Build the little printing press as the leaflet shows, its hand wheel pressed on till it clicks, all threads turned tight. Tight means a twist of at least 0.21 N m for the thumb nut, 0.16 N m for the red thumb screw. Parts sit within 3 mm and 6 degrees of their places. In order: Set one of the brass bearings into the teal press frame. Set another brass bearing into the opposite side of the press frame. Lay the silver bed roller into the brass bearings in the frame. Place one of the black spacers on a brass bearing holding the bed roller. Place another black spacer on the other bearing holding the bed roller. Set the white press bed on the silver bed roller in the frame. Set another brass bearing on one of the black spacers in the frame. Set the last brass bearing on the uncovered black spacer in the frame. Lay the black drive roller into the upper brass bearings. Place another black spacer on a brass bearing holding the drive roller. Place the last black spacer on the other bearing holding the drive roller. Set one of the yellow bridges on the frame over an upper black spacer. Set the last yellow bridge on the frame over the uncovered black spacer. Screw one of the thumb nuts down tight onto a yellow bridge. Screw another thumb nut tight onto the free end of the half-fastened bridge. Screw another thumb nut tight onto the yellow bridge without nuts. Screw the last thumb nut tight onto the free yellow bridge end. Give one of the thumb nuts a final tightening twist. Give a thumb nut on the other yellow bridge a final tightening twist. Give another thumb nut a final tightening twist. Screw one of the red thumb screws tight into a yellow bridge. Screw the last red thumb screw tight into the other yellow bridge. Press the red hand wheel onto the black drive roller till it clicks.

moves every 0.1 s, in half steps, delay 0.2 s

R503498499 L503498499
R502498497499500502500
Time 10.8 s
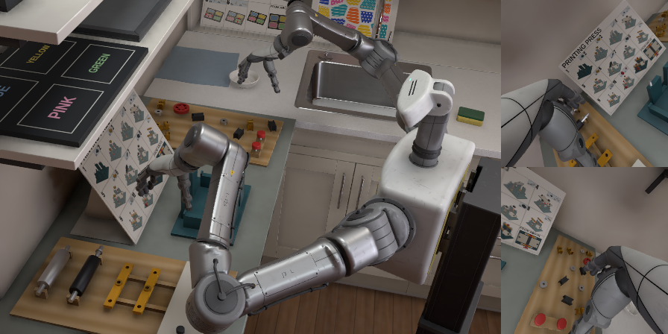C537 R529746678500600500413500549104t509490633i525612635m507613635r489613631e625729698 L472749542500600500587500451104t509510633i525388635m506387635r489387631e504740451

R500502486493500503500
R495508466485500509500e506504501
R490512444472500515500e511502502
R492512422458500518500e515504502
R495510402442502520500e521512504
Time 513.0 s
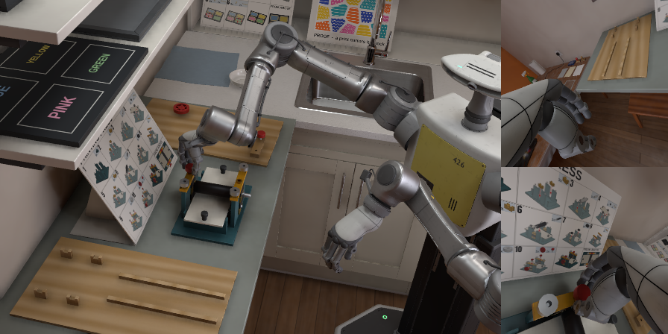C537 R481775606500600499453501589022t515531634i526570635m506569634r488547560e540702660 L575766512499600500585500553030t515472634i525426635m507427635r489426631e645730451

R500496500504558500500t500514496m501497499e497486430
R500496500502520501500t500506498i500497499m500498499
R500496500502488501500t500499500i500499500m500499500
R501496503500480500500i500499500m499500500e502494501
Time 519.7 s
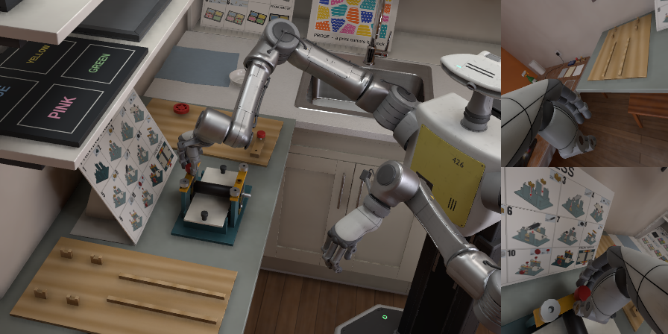C537 R480775605500600500453500588024t515529634i527568635m506571636r489547560e540697654 L575766512500600501585500553030t515472634i525426635m507427635r489426631e645730451

Rt500497500i500504500m500504500
Rt499495500i500507500m500505500r500498504
Ri499505500m500503500r500497507
Rt500498500i499503500r500497507
R503492499r500499506
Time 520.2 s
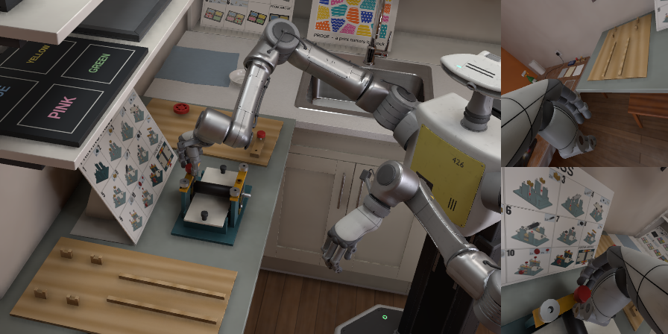C537 R480775605500600500454500589033t514526634i527574635m506576636r489545563e540697654 L575766512500600500585500553030t515472634i525426635m507427635r489426631e645730451

R503476499r500500504
R507458507500496500500t500498500i500503500m500503500e510482504
R520440524500486500500t499497500i500504500m500504500e523474535
R533434545500472500500r500500501e535478572
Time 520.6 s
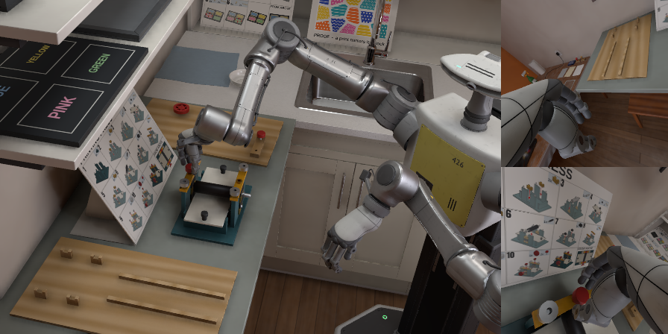C537 R480772605500600500453500588036t514524634i526576635m507576636r489544570e540697654 L575767512500600501585500553030t515472634i525426635m507427635r489426631e645730451

R542454564500452500500e547496610
R549480576500436500500e557518631
R549496576500430500500
R548504570498428499500
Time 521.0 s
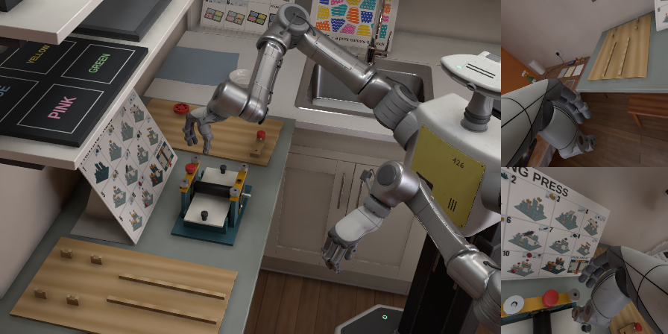C537 R487761616500600500431500573042t514522634i526580635m507580636r489544571e548693670 L575766512499600501585500553030t515472634i525426635m507427635r489426631e645730451

R547506568498428499500
R548506566498428499500
R547508565498428499500
R544510565498428499500
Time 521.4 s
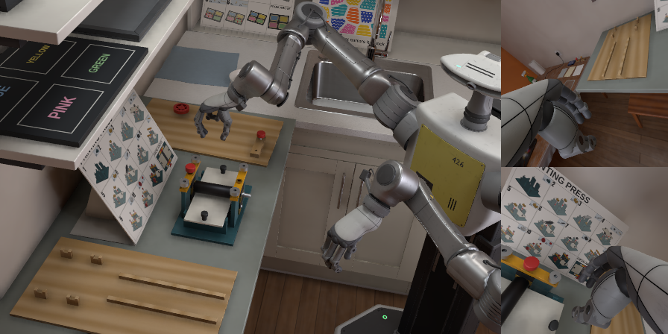C537 R497762632500600500404500527042t514522634i526580635m507580636r489544571e565703700 L575767512500600501585500553030t515472634i525426635m507427635r489426631e645730451

R544510565498428499500e598564566
R544510565498428499500e594564554
R544512565498426499500e583560540
R541512566499426497500e567548528
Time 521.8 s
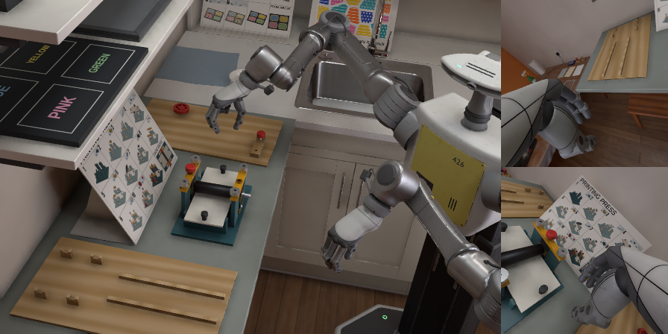C537 R506765646500600501404500473042t514522634i526580635m507580636r489544571e587716718 L575766512500600501585500553030t515472634i525426635m507427635r489426631e646730451

R542514564499428497500e550542518
R544514565499428497500e536538511
R544514565499426497500e522532507 Le499500502
R546514566499426497500e511510502
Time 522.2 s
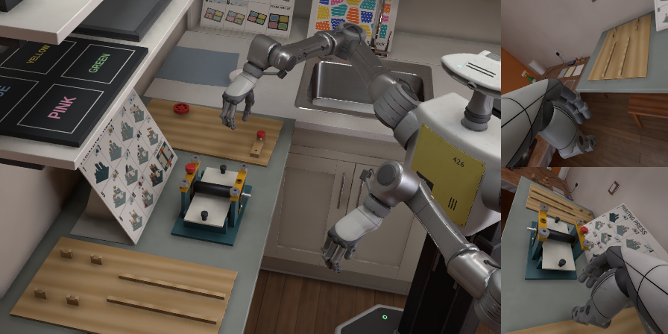C537 R514768658500600501427500432042t514522634i526580635m507580636r489544571e603728726 L575766512500600501585500553030t515472634i525426635m507427635r489426631e646730451

R547516568499428497500e503496502
R546518569499428497500e496496502
R550526571499430497500e494500499
R548532570500436496500e491482499
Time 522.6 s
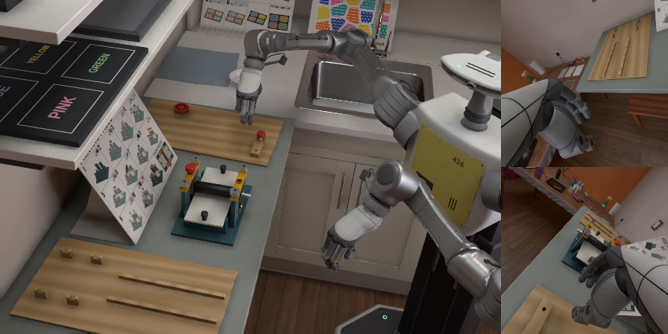C537 R524773674498600501479500402042t514522634i526580635m506580636r489544571e609733727 L575766512500600500585500553030t515472634i525426635m507427635r489426631e646730451

R542542562500452496500e496470500
R531544545500470496500e494466499
R520538524502486497500e494476499
R509524508e491492499
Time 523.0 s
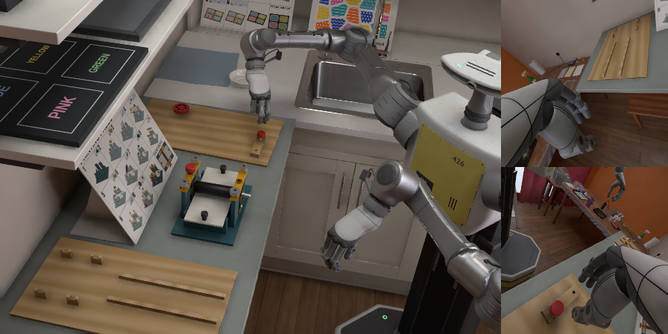C537 R533781688499600499520500402042t514522634i526580635m507580636r489544571e610732727 L575766512500600500585500553030t515472634i525426635m507427635r489426631e646730451

R503510502
hold
hold
hold
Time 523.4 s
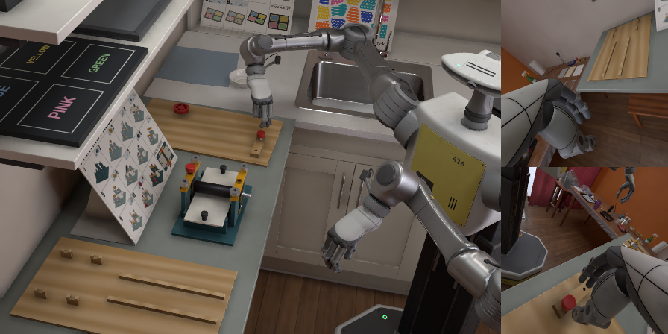C537 R535786691500600500524500403042t514522634i526580635m507580636r489544571e610729727 L575767512500600501585500553030t515472634i525426635m507427635r489426631e646730451

hold
R503496499500498500500
R502496497
R502498497500500500500
R504498498
hold
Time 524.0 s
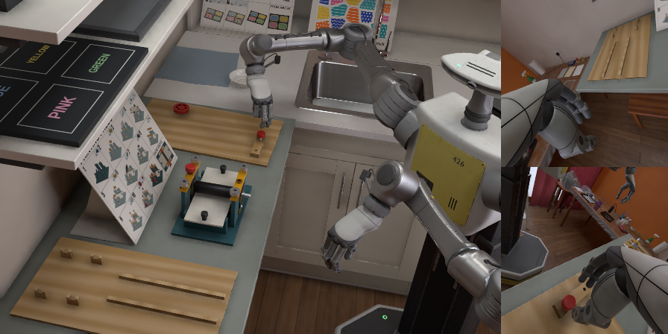C537 R535786691500600500524500403042t514522634i526580635m507580636r489544571e610729727 L575766512500600500585500553030t515472634i525426635m507427635r489426631e646730451

hold
R503508499
R502520501e492484497
R502536501e490476496
R503546502e490482496
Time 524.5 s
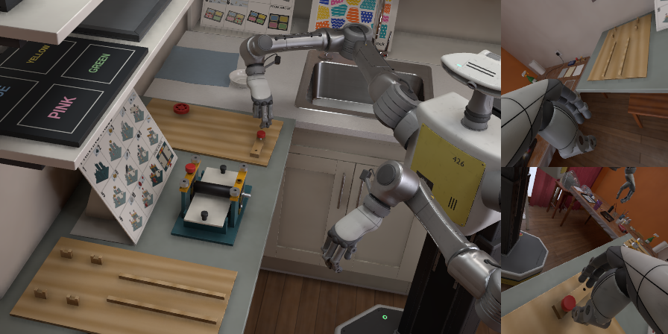C537 R535787690500600500524500403042t514522634i526580635m507580636r489544571e610729727 L575766512500600500585500553030t515472634i525426635m507427635r489426631e646730451

R503544502e486484496
R503536499e484480495
R503524499e489482495
R503512499
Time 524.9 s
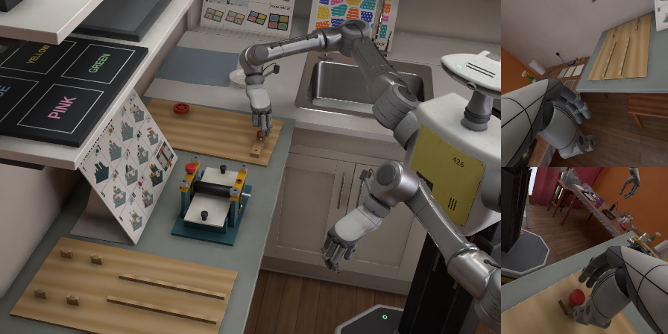C537 R534796691501600500524500403042t514522634i526580635m507580636r489544571e607725726 L575766512500600500585500553030t515472634i525426635m507427635r489426631e646730451

R504504500
hold
R503498499
Rt500502500i500499500m500498500
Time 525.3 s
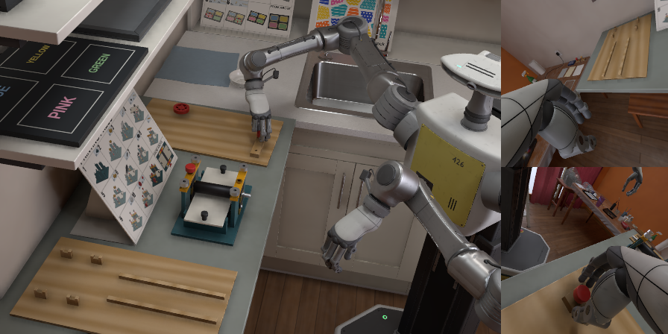C537 R534800691500600500524500403042t514522634i526580635m507580636r489544571e606723726 L575766512500600500585500553030t515472634i525426635m507427635r489426631e646730451

Rt501506500i500495500m500494500
Rt501509500i500492500m500491500
Rt501504500m500494499
Rt501503500i500496500m500495499
Rt500503500i500496500m500497500
